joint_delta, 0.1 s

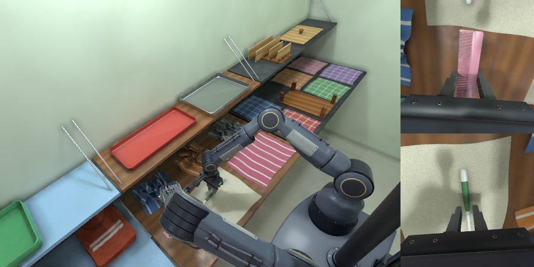R joints -12 72 17 72 -45 54 -39, 535 22 41, 0 0 -100, 100 1 0, 21. L joints 11 50 7 89 -37 45 -68, 523 241 74, 0 0 -100, -100 0 0, 39. Torso joints 517. Base. Camera 80 439 1013, 55 -47 -69, -71 -69 -10

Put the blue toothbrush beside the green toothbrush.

R506483496516497497498503 L500500500500500500500496 B500500500
